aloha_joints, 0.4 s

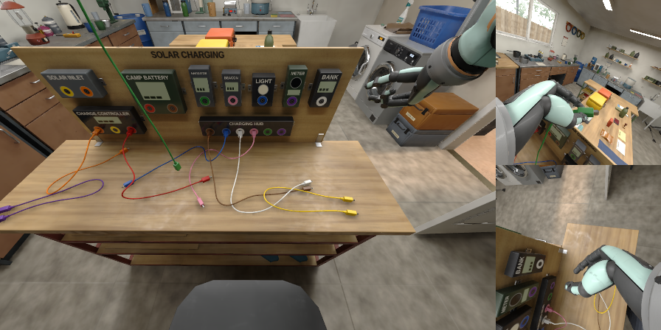R joints 84 92 -46 121 120 -99 -154, 495 -272 332, 71 54 -45, 0 -64 -77, 11, tips 13 23 105, 13 56 105, 5 36 62. L joints 156 73 -88 88 -127 99 -84, 479 191 677, 75 -54 -39, -58 -82 2, 0, tips 9 -33 104, 14 -51 105, 6 -37 53. Torso joints 243. Base. Head 0 42. Camera 141 0 504, 65 0 -76, 0 -100 0
[2.724, 1.278, -1.531, 1.532, -2.210, 1.727, -1.461, 0.00, 0.009, -0.033, 0.104, 0.014, -0.051, 0.105, 0.006, -0.037, 0.053, 1.474, 1.608, -0.798, 2.106, 2.100, -1.731, -2.696, 0.13, 0.013, 0.023, 0.105, 0.013, 0.056, 0.105, 0.005, 0.036, 0.062, 0.243, 0.000, 0.000, 0.000, 0.001, 0.741]

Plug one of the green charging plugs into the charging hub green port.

[2.566, 1.365, -1.483, 1.814, -2.181, 1.730, -1.076, 0.00, 0.016, -0.056, 0.092, 0.017, -0.027, 0.094, 0.006, -0.037, 0.053, 1.474, 1.608, -0.798, 2.106, 2.100, -1.731, -2.696, 0.15, 0.013, 0.023, 0.105, 0.012, 0.057, 0.106, 0.005, 0.036, 0.062, 0.243, 0.000, 0.000, 0.000, 0.000, 0.741]
